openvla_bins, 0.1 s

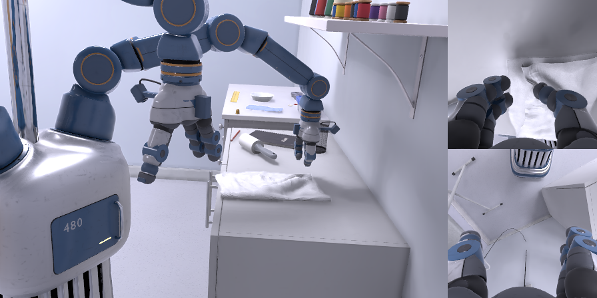R -67 14 680, -5 95 29, 55 -22 81, 115, tips 0 -72 116, 15 70 117, -15 70 117. L 249 22 1359, -5 94 34, 6 34 -94, 30, tips 0 27 116, 15 -26 117, -15 -25 117. Camera 1336, 5 -95 -29

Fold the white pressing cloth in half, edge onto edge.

128 128 128 128 128 128 255 128 128 128 128 128 128 128 128 128 128 128 128 128 128 128 67 128 128 128 128 128 128 128 128 128
